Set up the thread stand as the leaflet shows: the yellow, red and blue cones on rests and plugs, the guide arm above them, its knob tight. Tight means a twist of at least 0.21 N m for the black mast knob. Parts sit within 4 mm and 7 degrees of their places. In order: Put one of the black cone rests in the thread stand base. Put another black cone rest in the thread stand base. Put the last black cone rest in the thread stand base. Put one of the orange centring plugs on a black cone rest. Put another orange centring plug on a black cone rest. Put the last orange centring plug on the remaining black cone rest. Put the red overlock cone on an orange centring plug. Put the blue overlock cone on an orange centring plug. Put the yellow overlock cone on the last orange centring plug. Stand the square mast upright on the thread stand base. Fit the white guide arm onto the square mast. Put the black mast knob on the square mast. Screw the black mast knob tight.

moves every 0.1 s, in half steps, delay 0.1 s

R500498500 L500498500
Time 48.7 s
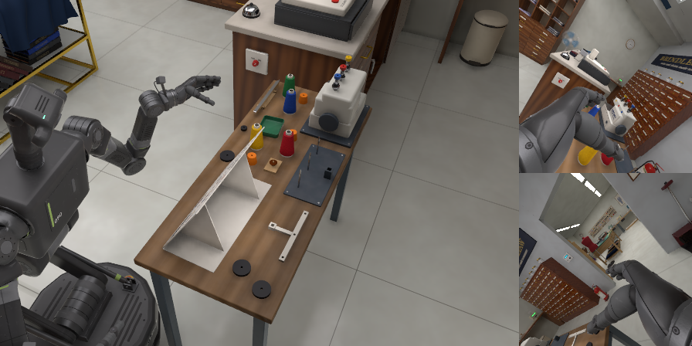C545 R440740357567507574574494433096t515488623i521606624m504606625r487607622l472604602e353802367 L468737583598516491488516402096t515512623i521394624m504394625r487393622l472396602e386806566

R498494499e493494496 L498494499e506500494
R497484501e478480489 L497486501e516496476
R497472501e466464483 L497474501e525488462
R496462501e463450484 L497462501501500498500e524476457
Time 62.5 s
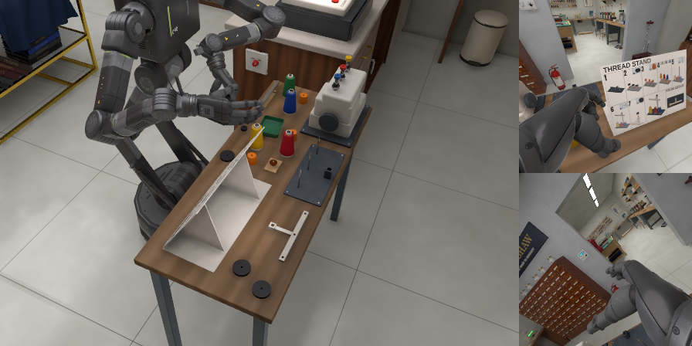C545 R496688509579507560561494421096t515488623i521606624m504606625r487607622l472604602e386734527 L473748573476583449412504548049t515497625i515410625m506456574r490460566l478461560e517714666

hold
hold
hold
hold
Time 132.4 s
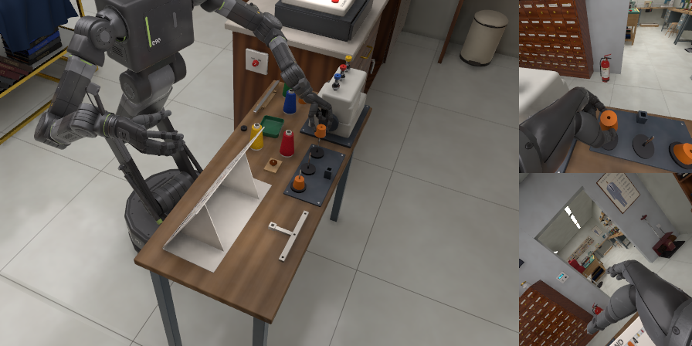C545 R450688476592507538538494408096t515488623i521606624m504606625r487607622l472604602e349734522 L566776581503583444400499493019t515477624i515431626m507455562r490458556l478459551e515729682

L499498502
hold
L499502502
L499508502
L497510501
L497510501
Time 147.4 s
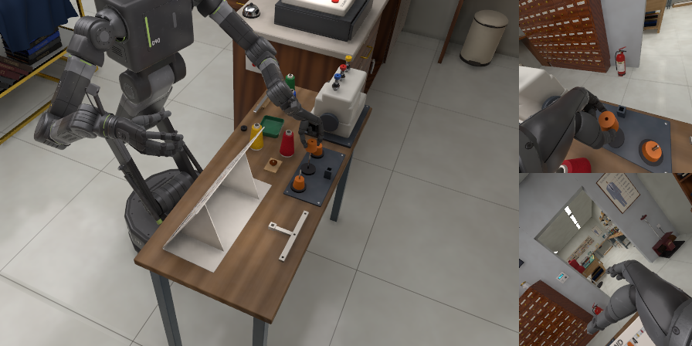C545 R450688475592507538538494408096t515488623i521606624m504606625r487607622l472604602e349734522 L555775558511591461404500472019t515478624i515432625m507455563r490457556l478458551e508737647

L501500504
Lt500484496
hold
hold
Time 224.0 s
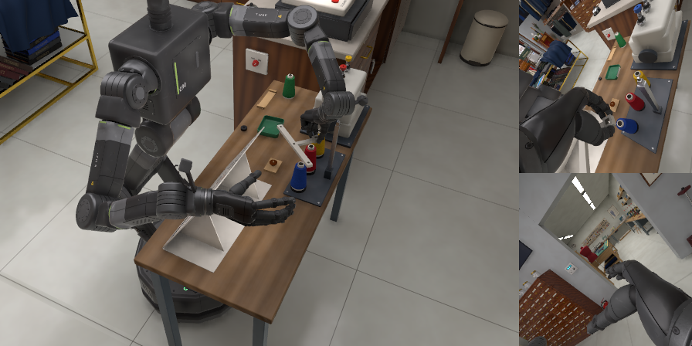C545 R513688423579507560561494421096t515488623i521606624m504606625r487607622l472604602e402734442 L554743533499600494540495408017t515471624i524440626m506438625r490462559l479461553e540672580

L524468524501538498500e498466512
L526468525501538498500
L527468526501540496500
L529470528503540497500
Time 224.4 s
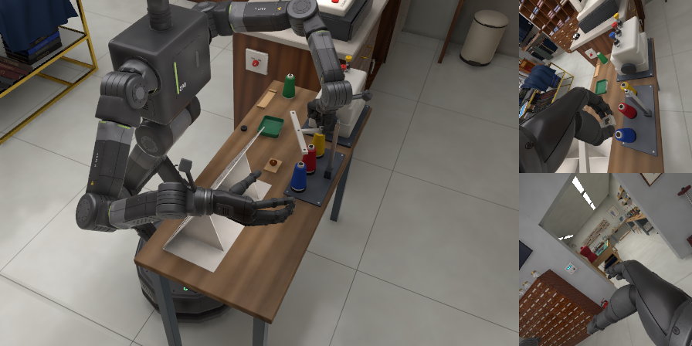C545 R513688423579507560561494421096t515488623i521606624m504606625r487607622l472604602e402733442 L559737538500600495514495401017t515471624i524440626m506438625r490462559l479461553e539666584

L529468528503540497500
L531470529503538497500
L534472532503538497500
L536476533503538497500
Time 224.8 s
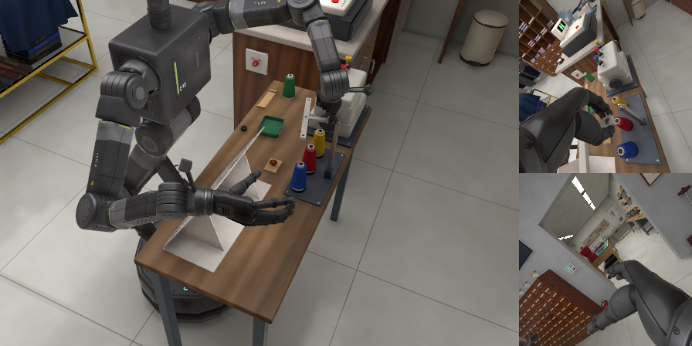C545 R513688423579507560561494421096t515488623i521606624m504606625r487607622l472604602e402734442 L567731544501600497482498402017t515471624i524440626m506438625r490462559l479461553e539659591

L532486531503534497500
L527498526503528499500
L517512518503522499500
L509518511503516499500
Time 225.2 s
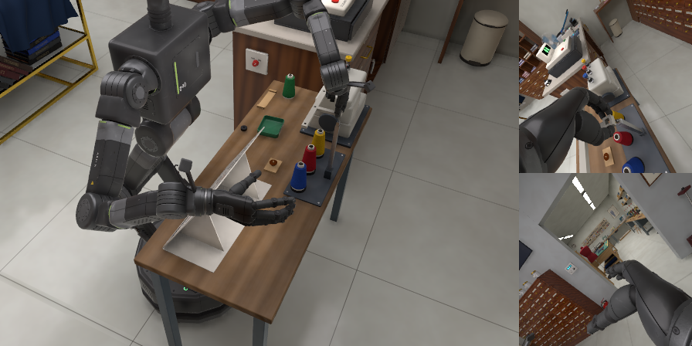C545 R513688423579507560561494421096t515488623i521606624m504606625r487607622l472604602e402734442 L572730549502600499462500407017t515471624i524440626m506438625r490462559l479461553e540657597

L503512505501510498500
hold
L499498504
hold
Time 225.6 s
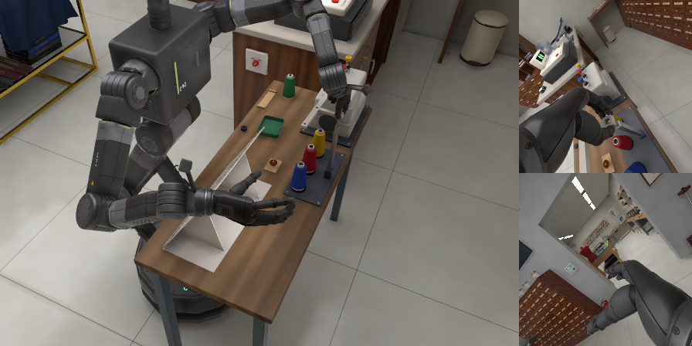C545 R513688423579507560561494421096t515488623i521606624m504606625r487607622l472604602e402734442 L573732549503600499458500409017t515471624i524440626m506438625r490462559l479461553e540658598

hold
hold
hold
L499502502501496503500
L501506503503494503500
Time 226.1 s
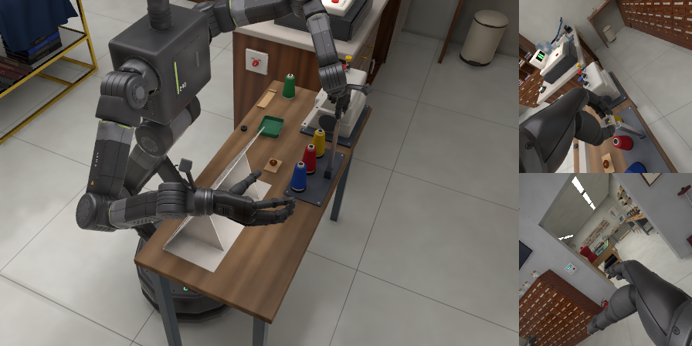C545 R513688423579507560561494421096t515488623i521606624m504606625r487607622l472604602e402734442 L573732549502600500459500409017t515471624i524440626m506438625r490462559l479461553e540658597

L502510501503492503500
L501510503501492503500
L499510502
L499508504
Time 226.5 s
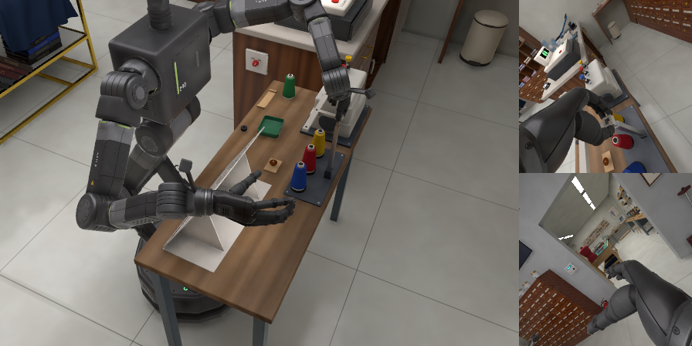C545 R513688423579507560561494421096t515488623i521606624m504606625r487607622l472604602e402734442 L573735549500600501463501407017t515471624i524440626m506438625r490462559l479461553e540660595

L499508504
L499508504
L499510502
L499510502
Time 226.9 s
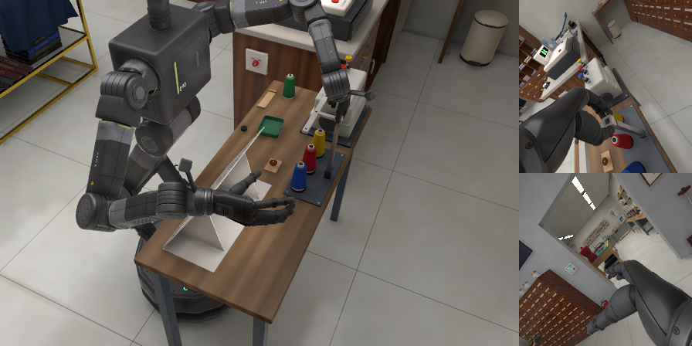C545 R513688423579507560561494421096t515488623i521606624m504606625r487607622l472604602e402734442 L573736549500600501463501407017t515471624i524440626m506438625r490462559l479461553e541661595

L499510502
L499498504
hold
hold
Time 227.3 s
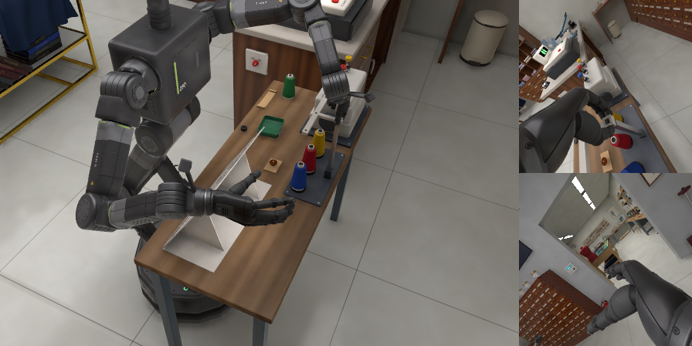C545 R512688423579507560561494421096t515488623i521606624m504606625r487607622l472604602e402733442 L573737549500600501463501407017t515471624i524440626m506438625r490462559l479461553e541662595

hold
hold
hold
L499484502
L499474502
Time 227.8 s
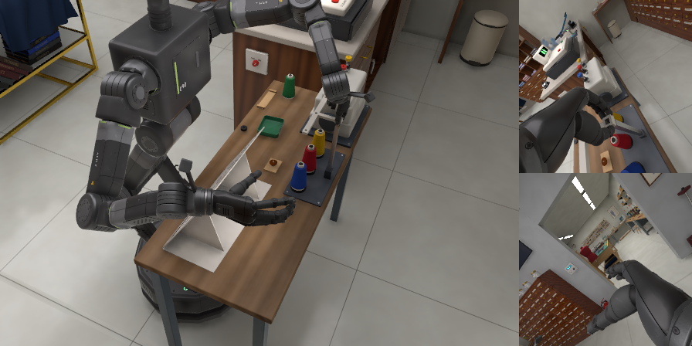C545 R513688423579507560561494421096t515488623i521606624m504606625r487607622l472604602e402734442 L573737549500600501463501407017t515471624i524440626m506438625r490462559l479461553e541662595

L499472502
L499480504
L499488504
hold
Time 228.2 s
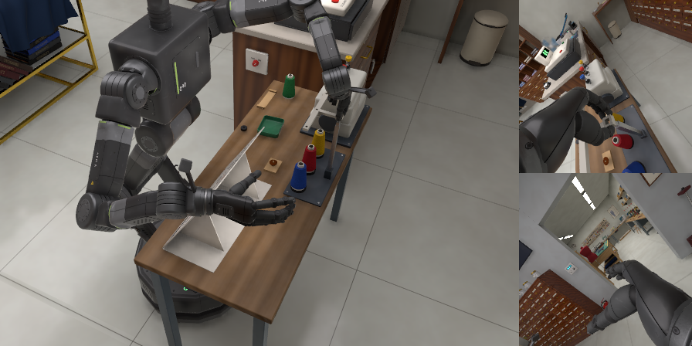C545 R513688423579507560561494421096t515488623i521606624m504606625r487607622l472604602e402734442 L573733549500600501463501407017t515471624i524440626m506438625r490462559l479461553e540660595

hold
hold
L499500504
L497506503
L497510503
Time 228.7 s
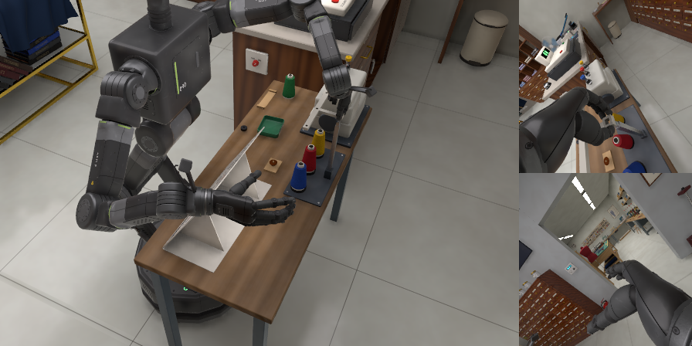C545 R513688423579507560561494421096t515488623i521606624m504606625r487607622l472604602e402734442 L573733549500600501463501407017t515471624i524440626m506438625r490462559l479461553e540660596

L499510504500502500500
L499510502
L499510504
L499510504
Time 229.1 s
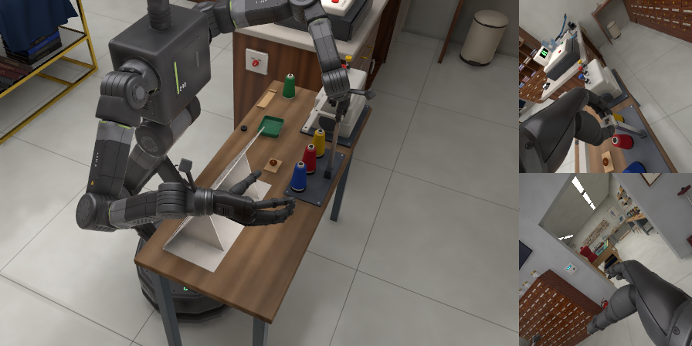C545 R513688423579507560561494421096t515488623i521606624m504606625r487607622l472604602e402734442 L573735549500600501462501407017t515471624i524440626m506438625r490462559l479461553e541661595

L499508504
L499508502
L499510502
L499510502
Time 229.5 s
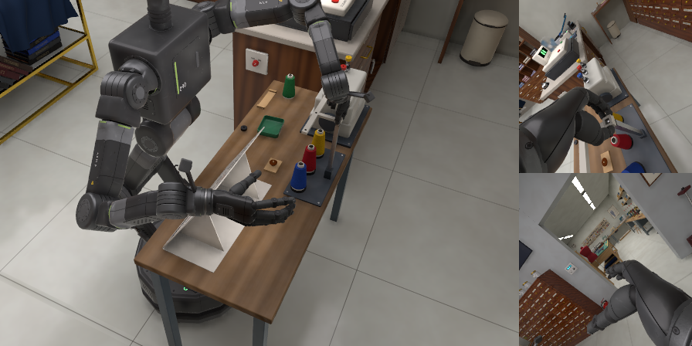C545 R513688423579507560561494421096t515488623i521606624m504606625r487607622l472604602e402734442 L573738549500600501462501407017t515471624i524440626m506438625r490462559l479461553e541662595

L499510504
L499510504
L499510504
L499508504
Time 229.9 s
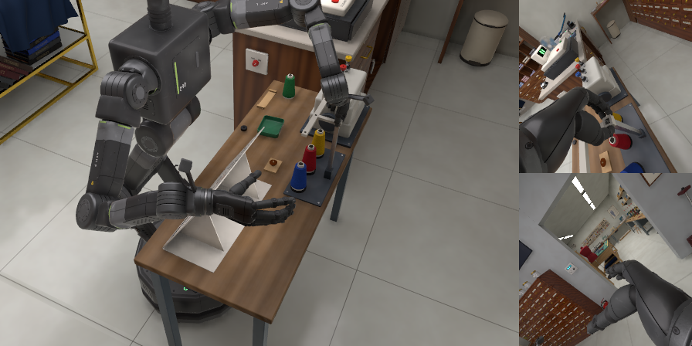C545 R513688423579507560561494421096t515488623i521606624m504606625r487607622l472604602e402734442 L573741549500600501462501407017t515471624i524440626m506438625r490462559l479461553e541664595

hold
hold
L499498502
hold
hold
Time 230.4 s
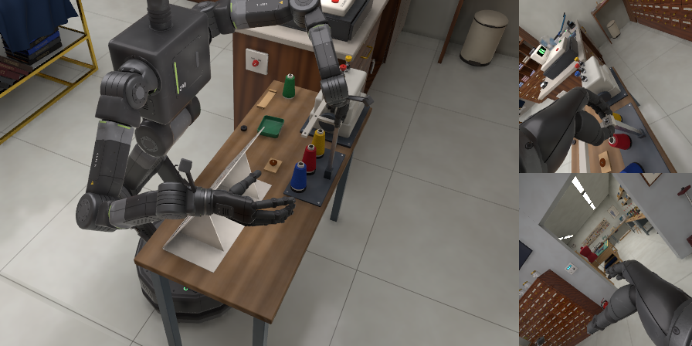C545 R513688423579507560561494421096t515488623i521606624m504606625r487607622l472604602e402734442 L573741549500600501462501407017t515471624i524440626m506438625r490462559l479461553e541664595

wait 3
Lt501490497i499505498m500504498
Lt499500500i500501500m500501500
Lt500501500i500499500m500499500
Lt500501500i500498500m500498500
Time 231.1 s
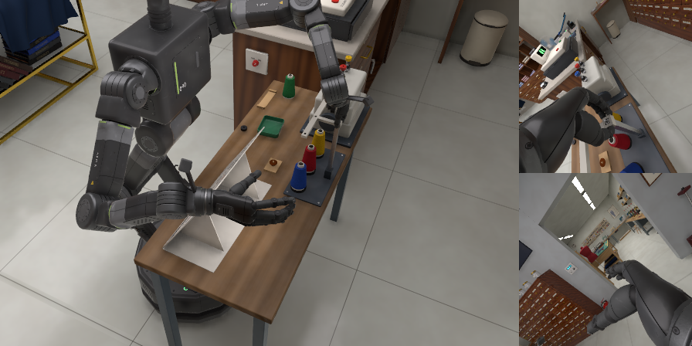C545 R513688423579507560561494421096t515488623i521606624m504606625r487607622l472604602e402734442 L573741549500600501462501407019t514472624i524439626m506438625r490462559l479461553e541664595

Lt500501500i500498500m500497500
Lt500502500i500497500m500497500
Lt501508500i500489500m500492500r500499503l500500502
Lt501507500m500492500r500500503l500499504
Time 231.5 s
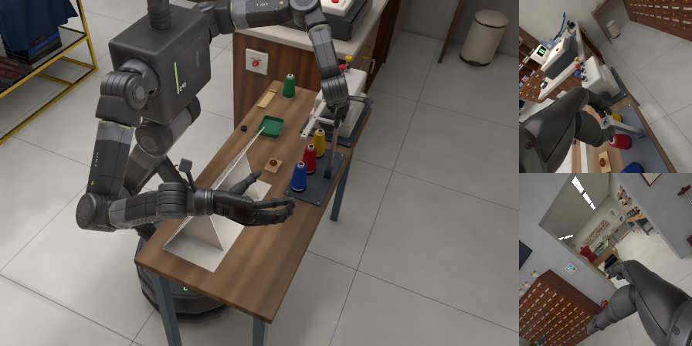C545 R513688423579507560561494421096t515488623i521606624m504606625r487607622l472604602e402734442 L573741549500600501462501407027t514476624i524434626m506433625r490462559l479461553e541664595

Lt501504500r500500503l500500504
Lt500501500r500499504
Lm500499500l500500502
Lr500498503
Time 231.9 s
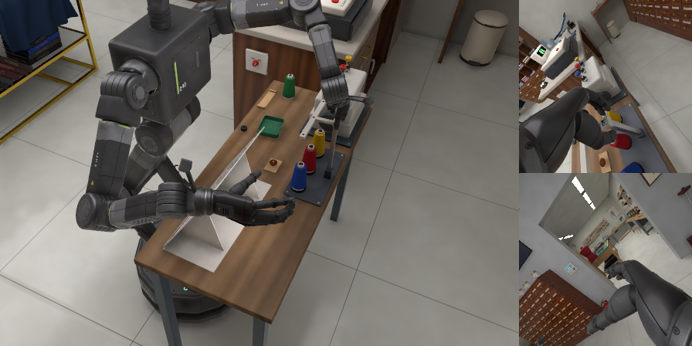C545 R513688423579507560561494421096t515488623i521606624m504606625r487607622l472604602e402734442 L573741549500600501462501407038t515480624i524426626m506427625r490461563l478461557e541664595

Lr500499501l500500502
Lr500499501
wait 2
L499488504
L499468504
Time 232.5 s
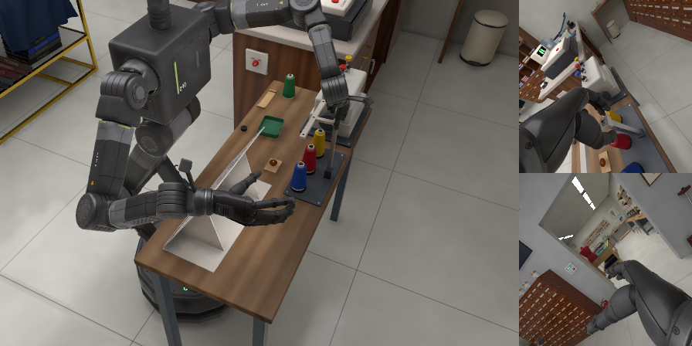C545 R513688423579507560561494421096t515488623i521606624m504606625r487607622l472604602e402734442 L573740549500600501462501407039t515480624i524426626m506427625r490460566l478461559e541664595

L499454504
L497452501
L497464501
L499480502
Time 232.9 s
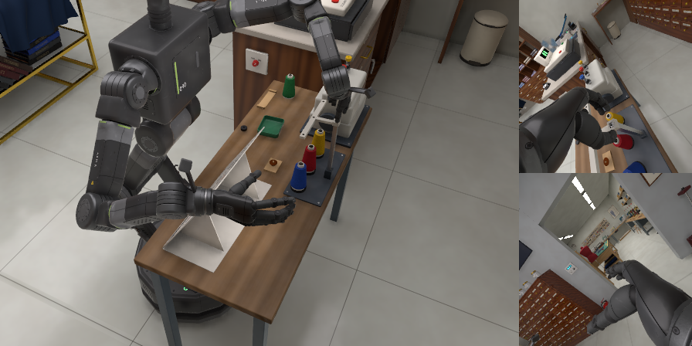C545 R512688423579507560561494421096t515488623i521606624m504606625r487607622l472604602e402734442 L573732549500600501462501407039t515480624i524426626m506427625r490460566l478461559e540659596

hold
hold
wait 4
L498498506
hold
